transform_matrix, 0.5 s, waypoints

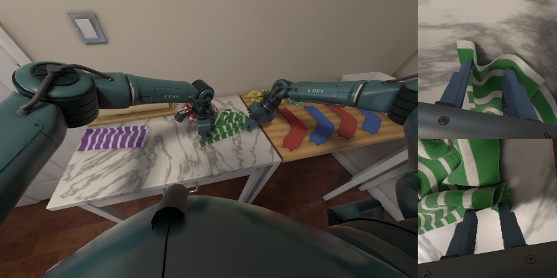R 525 -284 862, 9 40 -91, -7 -91 -41, 27. L 507 -73 875, 9 -2 -100, 99 -7 9, 40. Base. Head -11 49. Camera 105 -15 1309, 65 -13 -75, -20 -98 0
right matrix: 0.994 -0.066 0.091 0.525 -0.097 -0.912 0.400 -0.284 0.057 -0.406 -0.912 0.862; gripper: 0.027
left matrix: 0.069 0.994 0.085 0.507 0.998 -0.067 -0.015 -0.073 -0.010 0.086 -0.996 0.875; gripper: 0.040
base: 0.000 0.000 0.000
head: -0.200 0.850

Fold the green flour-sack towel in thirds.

right matrix: 0.992 0.022 0.123 0.523 -0.025 -0.930 0.367 -0.278 0.123 -0.367 -0.922 0.861; gripper: 0.034
left matrix: 0.186 0.978 0.090 0.499 0.982 -0.187 0.000 -0.068 0.017 0.088 -0.996 0.900
